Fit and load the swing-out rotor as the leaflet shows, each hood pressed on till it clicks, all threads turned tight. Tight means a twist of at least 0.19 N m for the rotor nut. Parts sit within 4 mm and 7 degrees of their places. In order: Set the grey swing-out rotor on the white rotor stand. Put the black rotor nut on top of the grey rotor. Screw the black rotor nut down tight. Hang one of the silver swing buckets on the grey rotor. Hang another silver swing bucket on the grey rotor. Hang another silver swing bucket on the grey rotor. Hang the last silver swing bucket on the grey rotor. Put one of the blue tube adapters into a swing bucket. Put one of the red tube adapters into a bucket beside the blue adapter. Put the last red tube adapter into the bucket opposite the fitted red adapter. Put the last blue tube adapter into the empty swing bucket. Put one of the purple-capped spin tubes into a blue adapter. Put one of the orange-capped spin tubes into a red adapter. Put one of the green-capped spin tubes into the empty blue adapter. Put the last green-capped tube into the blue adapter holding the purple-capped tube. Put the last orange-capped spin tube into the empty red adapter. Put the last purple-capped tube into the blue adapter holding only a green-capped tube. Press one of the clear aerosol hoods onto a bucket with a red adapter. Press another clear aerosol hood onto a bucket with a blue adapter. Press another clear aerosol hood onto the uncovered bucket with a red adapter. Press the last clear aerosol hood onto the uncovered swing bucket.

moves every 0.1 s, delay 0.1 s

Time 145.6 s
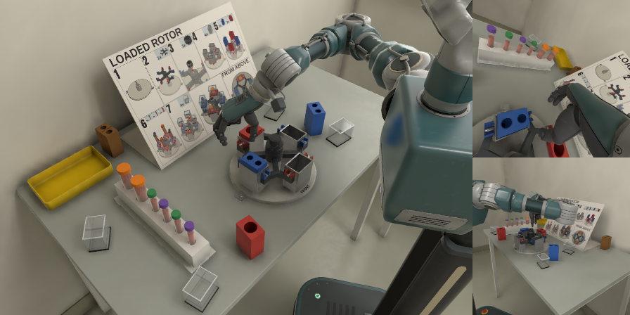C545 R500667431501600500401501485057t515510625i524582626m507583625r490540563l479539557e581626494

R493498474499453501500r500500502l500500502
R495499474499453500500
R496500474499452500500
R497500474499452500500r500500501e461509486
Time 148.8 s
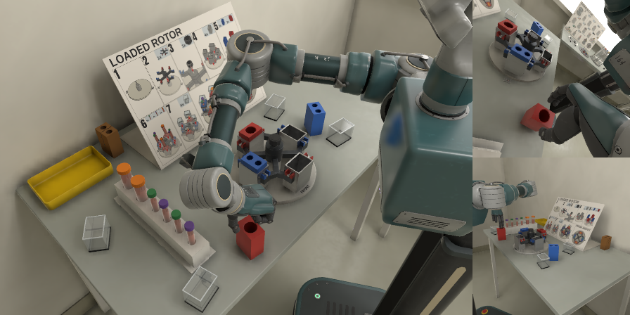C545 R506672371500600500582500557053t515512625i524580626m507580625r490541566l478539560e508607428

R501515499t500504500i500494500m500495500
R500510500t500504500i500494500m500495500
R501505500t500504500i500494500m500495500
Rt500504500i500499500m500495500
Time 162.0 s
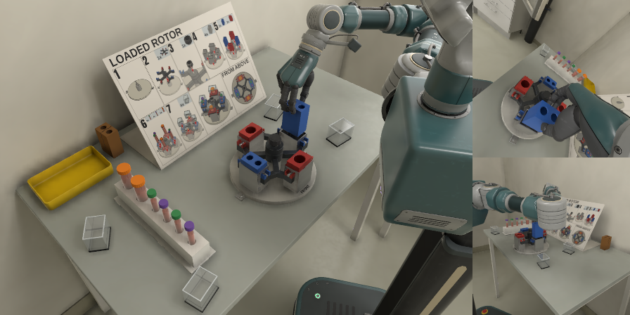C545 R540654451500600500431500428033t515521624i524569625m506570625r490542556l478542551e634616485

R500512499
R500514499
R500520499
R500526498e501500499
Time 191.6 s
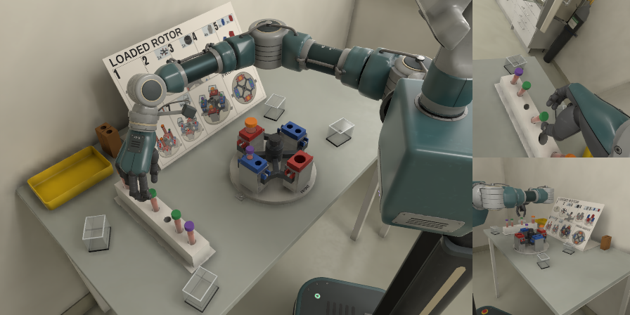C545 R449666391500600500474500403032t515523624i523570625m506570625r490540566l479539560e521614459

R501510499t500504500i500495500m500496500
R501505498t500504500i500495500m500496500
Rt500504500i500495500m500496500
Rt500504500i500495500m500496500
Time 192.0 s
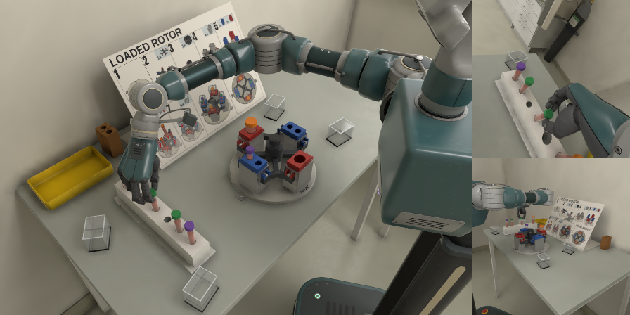C545 R448671391500600500474500403021t515529624i523563626m506565625r490540566l479539560e521617459

Rt500499500i500499500m500496501
R501498499m500496500
R501490499m500495500
R501481499t500501500m500494500
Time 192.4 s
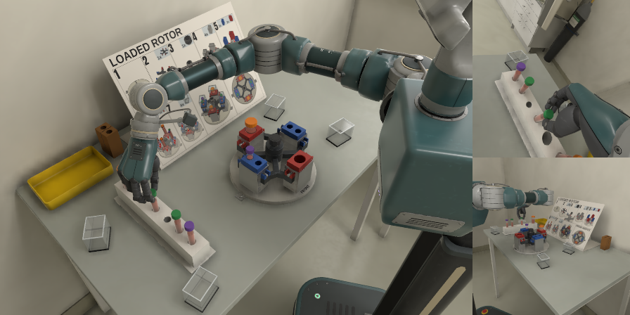C545 R449671391500600500474500403018t515528625i524562626m506561626r490540566l479539560e521617459

R501470499t500507499i500497499m500499499r500500499e499484500
R501462500t500509498i500496499m500499499r500500497l500500498e499480499
R504455502500501500500e503477503
R510452506m499497498r500500497l501500497e506477507
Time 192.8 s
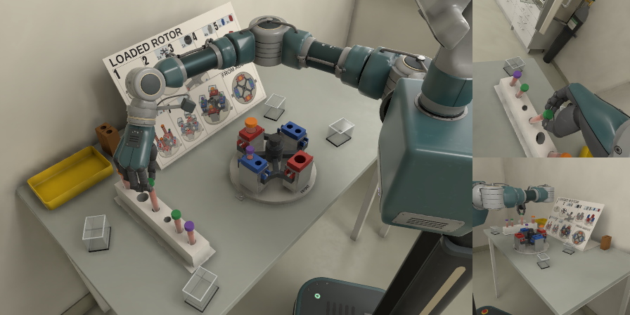C545 R449659391500600500474500403016t515529625i524561625m507560626r490540565l479539559e521611459

R524452515500502500500t501508498i499495499m499496498r500500497e518477521
R538455524500503500500r500500497l501501498e530480533
R548463532500504500500t501509498i499495498r500500497l500500498e540485540
R552473535500504499500t501510497i499494498m500496498r500500497l500500498e544491539
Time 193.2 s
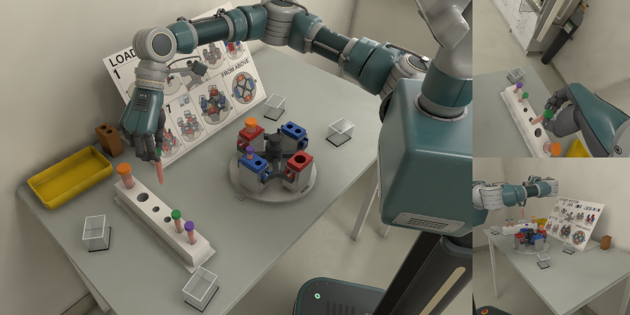C545 R458639397499600500471500404015t515530624i524561626m506559625r490540562l479539556e529601468

R554482537500504499500t501511497m500495498l500500498e551496539
R556487537500504499500t501512497i499494498r500501497l500501498
R557491538500504499500t501511497i499493498l500501498
R557493538500504499500l500501498
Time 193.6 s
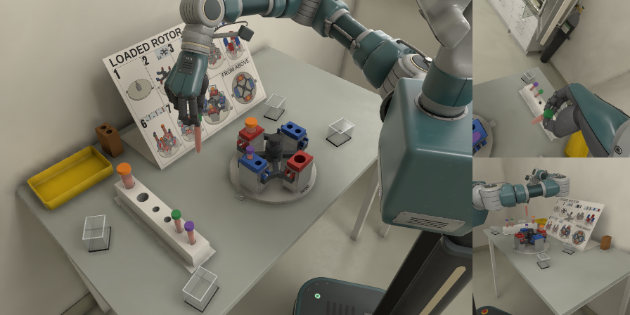C545 R480630413499600500465499406014t515531624i524561626m506559625r490540558l479540553e551598485

R557496538500505499500
R557498538501505499500r499501499l500501499
R557499538501504499500
R557501538500504499500
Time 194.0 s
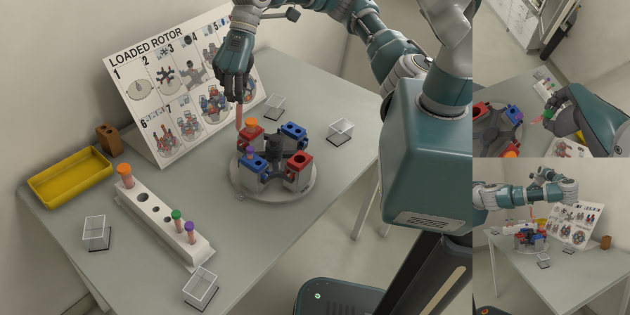C545 R504628430499600500459499409014t515531624i524560626m506559625r490541557l478541552e578603495

R556506538500504499500r500502499
R554512537500503499500
R544520529500502499500
R532527520
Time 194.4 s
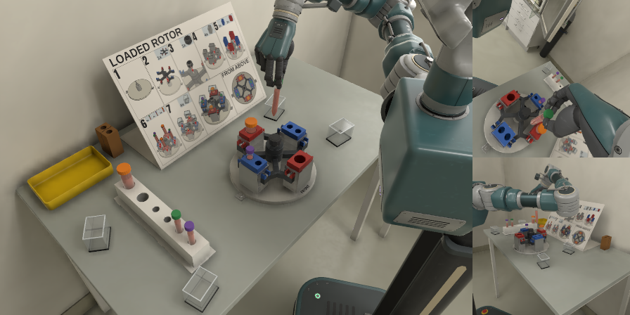C545 R530632448499600499453499412014t515531624i524560626m506559625r490543556l478542551e615612493

R517526510501501499500e529511490
R506520504t501509498i498494498m500496499e513508494
R501510501t501508498m500497499
R500503499
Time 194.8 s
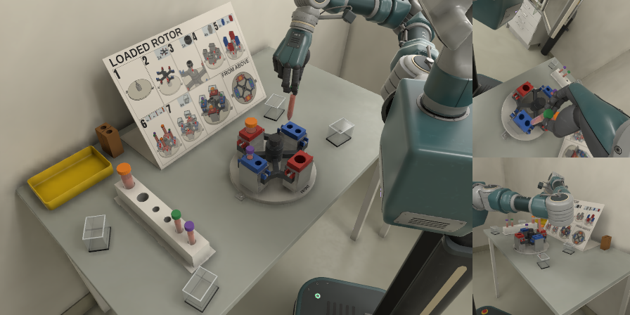C545 R537641453500600500452500412014t515531624i524560626m506559625r490543556l478542551e622615491

Ri499495498
hold
hold
hold
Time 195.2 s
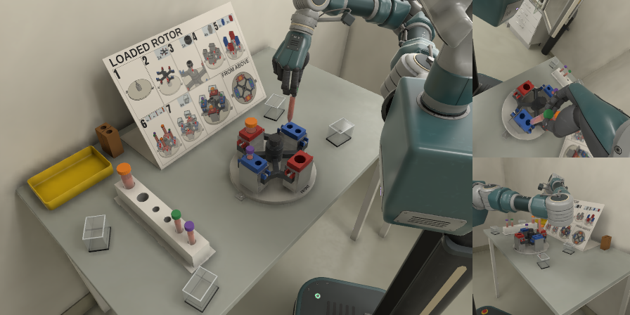C545 R537642453500600500452500412015t515530624i523560625m506559625r490543556l478542551e622615491

hold
hold
hold
R501504498
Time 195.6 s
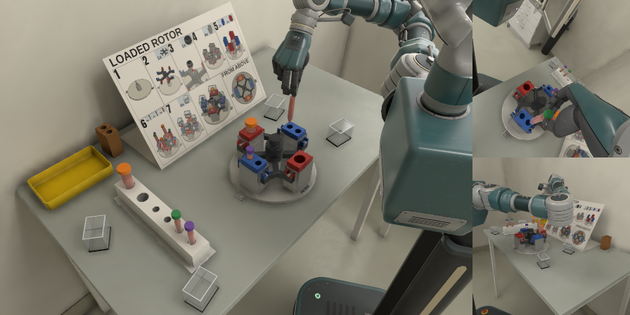C545 R537642453500600500452500412015t515530624i523560625m506559625r490543556l478542551e622615491

R502508497
R502511498
R501511499
R500513499
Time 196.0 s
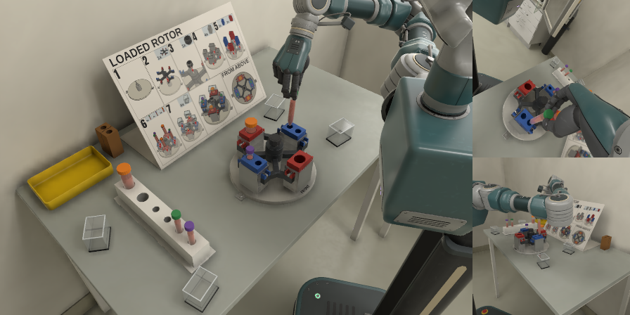C545 R537645452500600500452500412015t515530624i523560625m506559625r490543556l478542551e623615490

R500516499
R500523499
R500529499
R500531500
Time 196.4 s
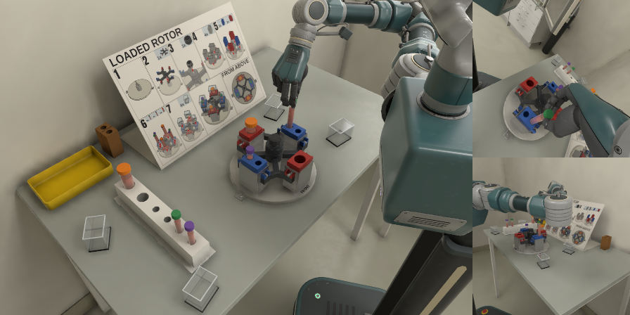C545 R537652453500600500452500412015t515530624i523560625m506559625r490543556l478542551e625615489

R500528500
R500521499t502510497i499493498m500496498
R500514499500500501500t501508498i499494499m500497499
R500507499
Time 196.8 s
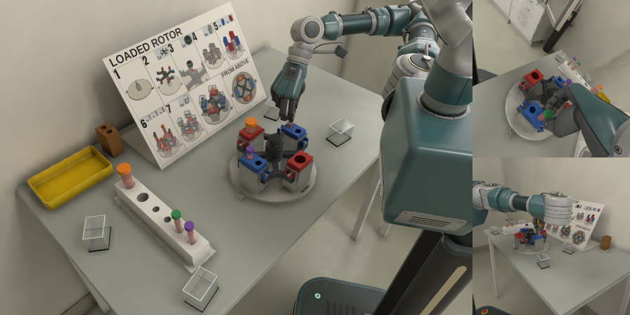C545 R537664453500600500452500412015t515530624i523560625m506559625r490543556l478542551e625615489

hold
hold
hold
hold
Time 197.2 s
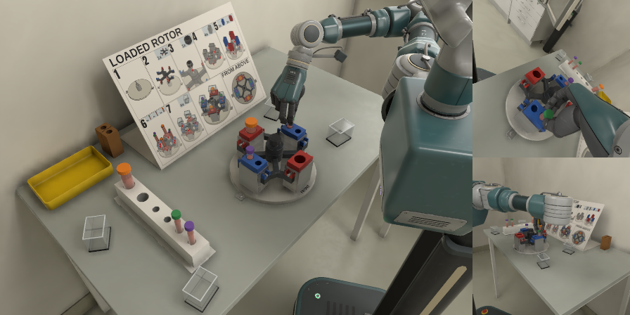C545 R537666453500600500452500412015t515530624i523560626m506559626r490543556l478542551e626614489

hold
hold
hold
Rt501505499i499497499m500498499
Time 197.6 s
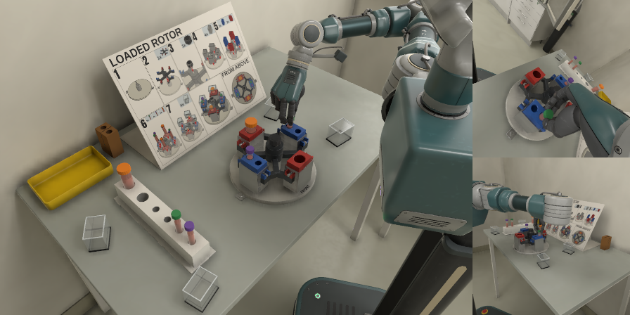C545 R537666453500600500452500412015t515530624i523560626m506559626r490543556l478542551e626614489

R500498499t500501500i500499500m500499500
Rt500499500i500501500m500501500
R500496499t500499500i500502500m500502500
R500490498t500498500i500502500m500503500
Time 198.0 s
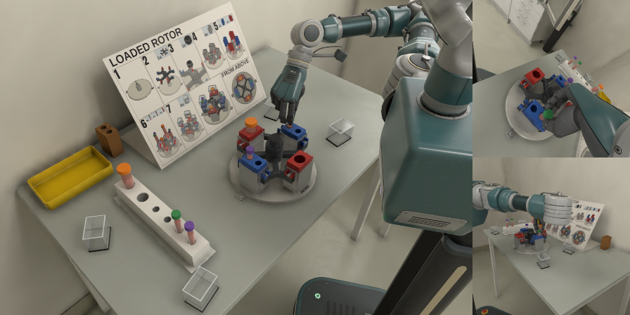C545 R537666453500600500452500412017t515529625i524561626m506559626r490543556l478542551e626614489

R499483496t500501500i500499500m500499500
R490478487t500496500i500503500m500504500
R479477477t500492500i500510500m500511500r500498504l501498502
R467483464t500493500r500499503l501497503
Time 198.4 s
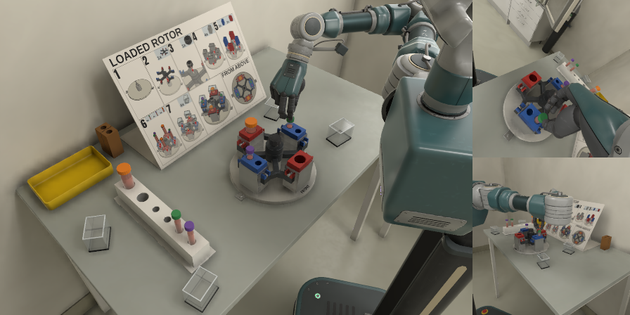C545 R535659451499600500452500412019t515528625i524562626m506561626r490543556l478542551e624614490

R459490455r500498507l500498505
R454495449500501500500r500499504l500499504
R454498448i500501499
R454500449r500500502l501500502e428488498
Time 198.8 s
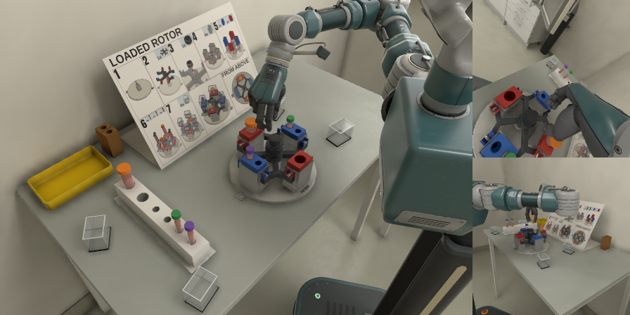C545 R519654434500600500452500412036t515521625i524572626m506572626r490541562l478539556e598611496

R455500449t500501500r500500502e428486490
R454500449500501501500r500500502l501500502e429488483
R454501449r500500502e432492477
R454503449e435494471
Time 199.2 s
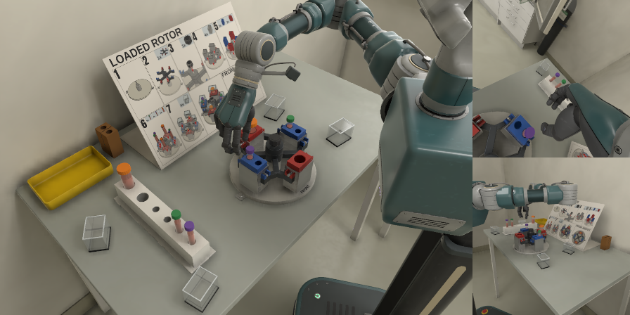C545 R499654412500600500451500413036t515521625i524573625m506572626r490541564l479539558e566605492

R454504449500501501500r500499501l500500501e440496467
R455506450r500499501e444496461
R456507452
R461509458500501501500
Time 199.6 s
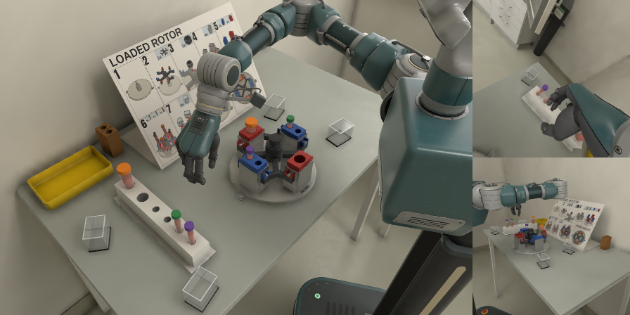C545 R479656391501600500451500413036t515522625i524573625m506572626r490540566l479539559e539603478

R468512466
R480513478
R490513489
R497508497
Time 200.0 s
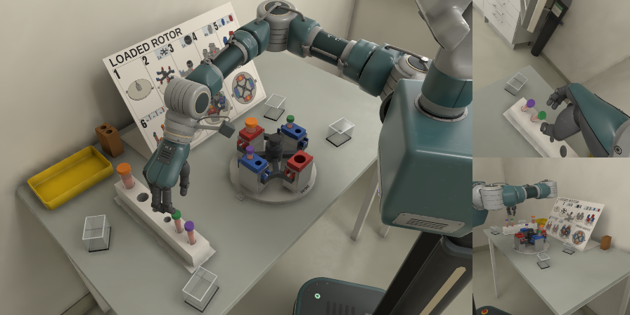C545 R466660376501600500450500413036t515522625i524573625m506572626r490540566l479539560e525605464

R500504499
hold
R500500499500500500500
hold
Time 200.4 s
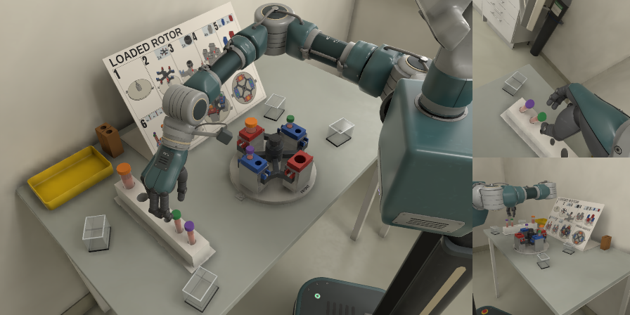C545 R465663375500600500450500413036t515522625i524573625m506572626r490540566l479539560e524606463

hold
hold
hold
R501504498
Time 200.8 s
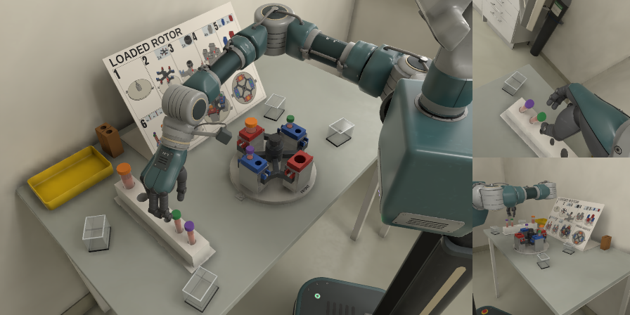C545 R465662375500600500450500413036t515522625i524573625m506572626r490540566l479539560e524607463

R501509498t500504499i500498500m500496499e499502499
R500514499t500506499i500496500m500494499
R500516499t500505500
R501515499t500503500i500496500m500495500
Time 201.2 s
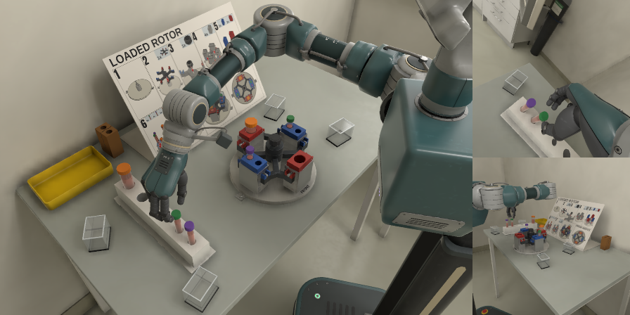C545 R464666375500600500450500413031t515524624i524571625m506569625r490540566l479539560e524607463

R501511499t500503500i500496500m500496500
R501505499t500504500i500496500m500496500
Ri500496500m500496500
Rt500503500i500496500m500496500
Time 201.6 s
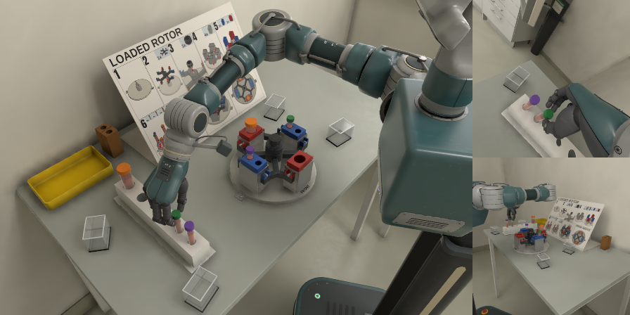C545 R464671375500600500450500413021t515529624i524566625m506564625r490540566l479539560e523610463

Rt500504500i500496500m500496500
Rt500499500i500496500m500501500
Rt500501500i500500499m500499500
Rt500506498i500499499m500497499r500500499l500501499
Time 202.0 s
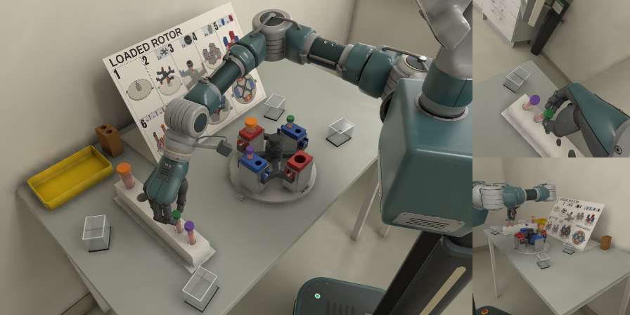C545 R464671375500600500450500413017t515530625i524562625m506561625r490540566l479539560e523610463

Rt501512497i499497499m500495498r500500497l501500497
R501496499t501508498i499498500m500497499
R501488499i499497499m500496498r500500497l501500497
R500477498i500496499r500500497l500500497
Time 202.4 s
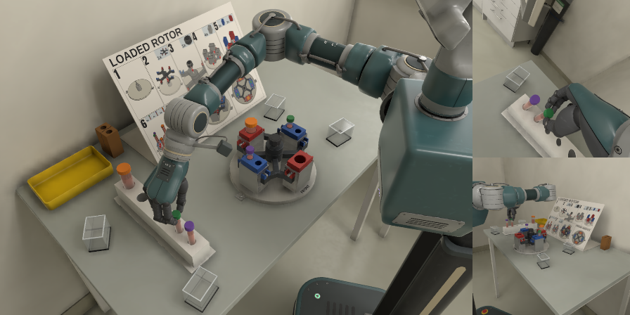C545 R464670375500600500450500413015t515532624i524563625m506561625r490540564l479539557e524610463

R500468498t500507498r500500497e502484501
R501462499r500500497l500500498e502480500
R503458501t500508498r500500497l500501498e504481502
R509453506t501508498e509480507
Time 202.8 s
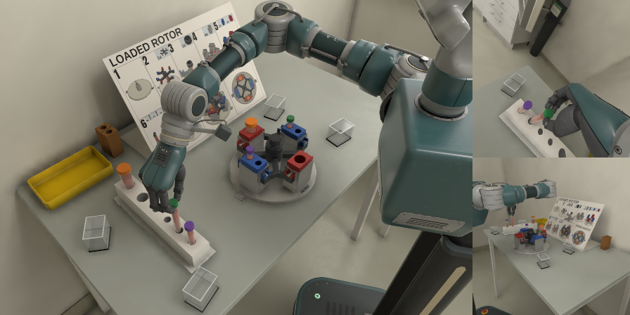C545 R464658375500600500450500413015t515531624i524562625m506560625r490540560l479539554e524603463

R517449513i499496499r500501498l500501498e516478514
R527451522t501509498e525481523
R537461531500499500500l500501499e533488530
R543472537t501511497i499495499m500495498r499501499l500501499e541494535
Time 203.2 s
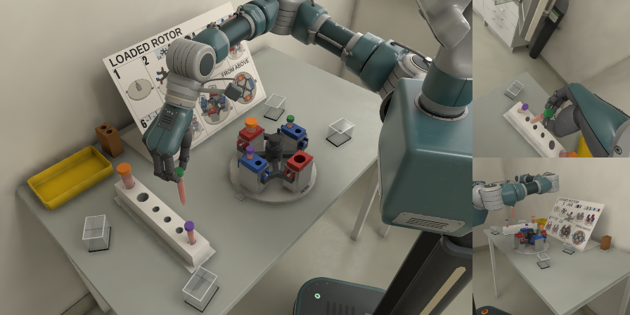C545 R473636383499600500450499413015t515531624i524562625m506560625r491541558l479540552e535593472

R546481539500499499500t501510497l500501499e546500536
R548489540t501511497i499494498m500494498r499501499l500501499e550504534
R549494541501499499500r500501499
R549501540
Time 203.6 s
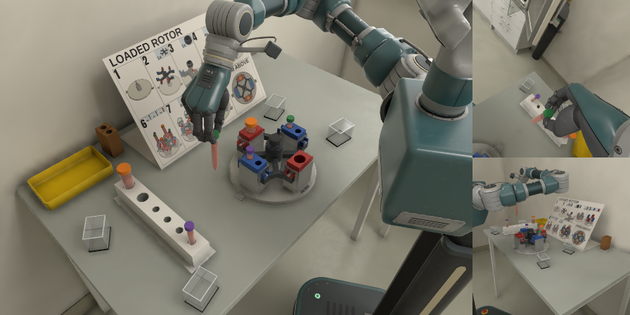C545 R490628398499600499451499413015t515532624i524562625m507560625r490541557l478541551e551593483

R547508539500499499500
R539517532
R527527522
R515529511
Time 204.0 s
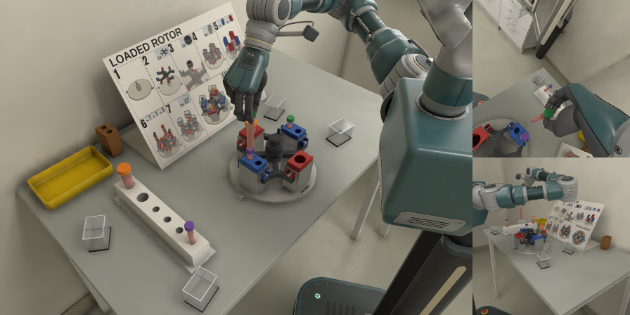C545 R509631414499600499452499412014t515532624i524562625m507560625r490542556l478542551e574601494

R506524503
R502515500
hold
R501501499
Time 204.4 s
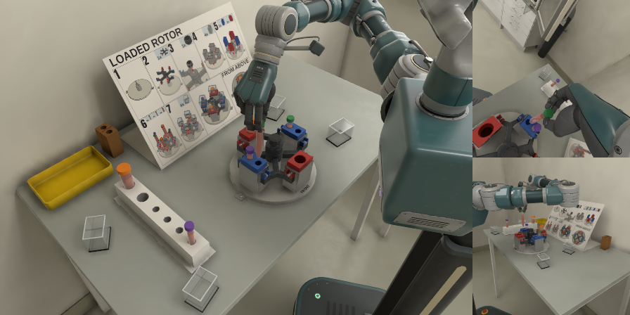C545 R513641418500600499452500412014t515532624i524562625m507560625r490542556l478542551e581606495

hold
hold
hold
hold
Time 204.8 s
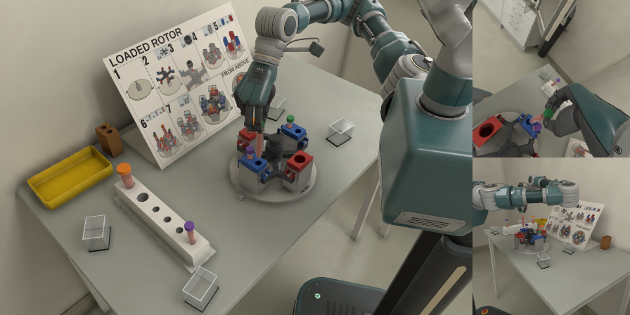C545 R513642418500600499452500412014t515532624i524562625m507560625r490542556l478542551e581606495

hold
R500504498
R499508497t502511497m499494498r500501500
R500511497
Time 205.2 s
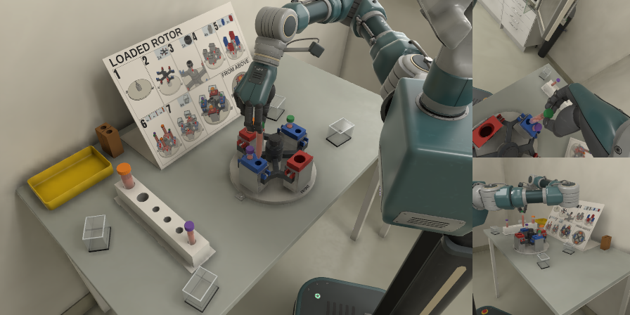C545 R513642418500600499452500412014t515532624i524562625m507560625r490542556l478542551e581606495

R501511498
R501513498e504502501
R501516499e503502500
R500523499e504504501
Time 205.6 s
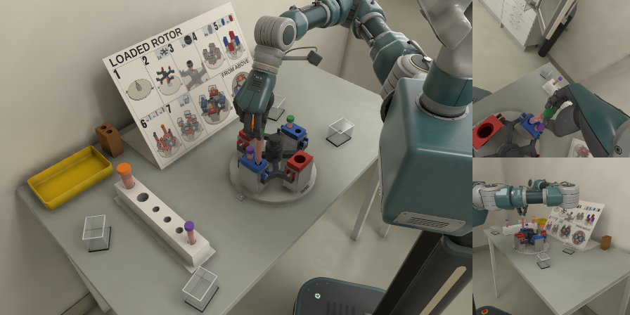C545 R513647417500600499452500412014t516532624i524562625m506559625r490543556l478542551e581607495

R501530499
R501531499
R501528499
R501522499
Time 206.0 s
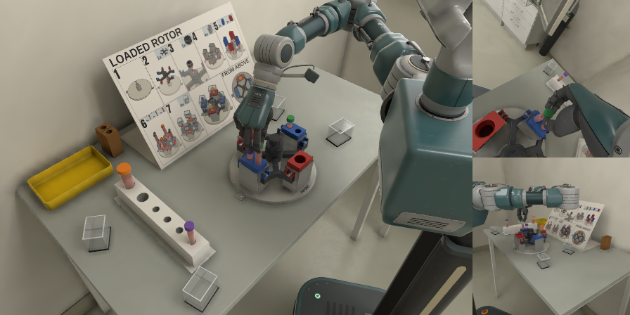C545 R512659417500600500452500412014t516532624i524562625m506559625r490543556l478542551e581609496

R501515499
R501507499
hold
hold
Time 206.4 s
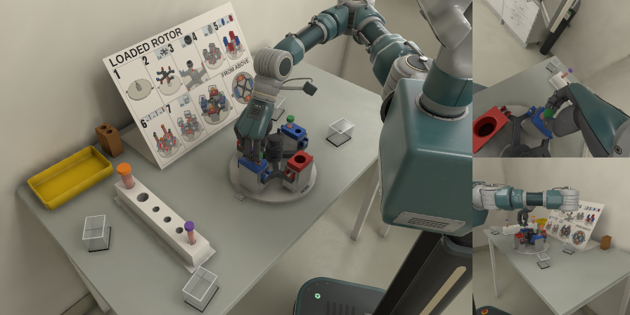C545 R513666417500600499452500412014t516532624i524562625m506559625r490543556l478542551e581612496

hold
hold
hold
hold
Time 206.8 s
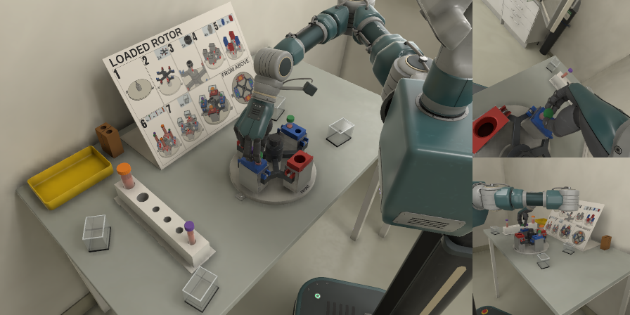C545 R513666417500600500452500412014t516532624i524562625m506559625r490543556l478542551e581612496

hold
Rt500506499i499497500m500498499
R500498499t499500500i500499500m500499500
Rt500499500i500501500m500501500
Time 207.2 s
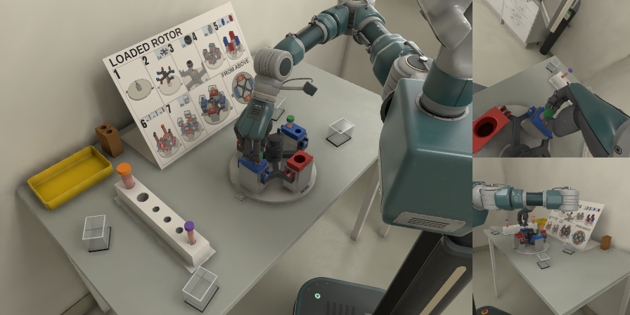C545 R513666417500600500452500412015t516531624i524562625m506560625r490543556l478542551e581612496

R501497498t500499500i500502500m500502500
R501491498t501498500i500503500m500503500
R498484499t500501500i500499500m500499500
R488480498t500496500i500504500m500505500r500500501l500500501
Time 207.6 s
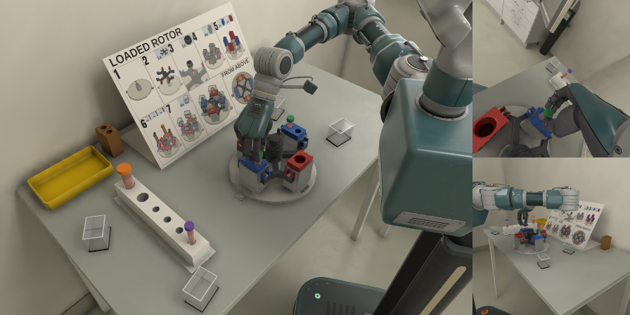C545 R512664417500600500452500412019t515529625i524564625m506562626r490543556l478542551e581611496

R474480497500502500500t500491500i500510500m500512500r500499502l500498504
R457484495500504500500t500485500i500516500m500517500r500498506l501497504
R444488494500505500500t500487500m500514500r500499504l500499504e455491488
R438493494501506500500l501500502e453491485
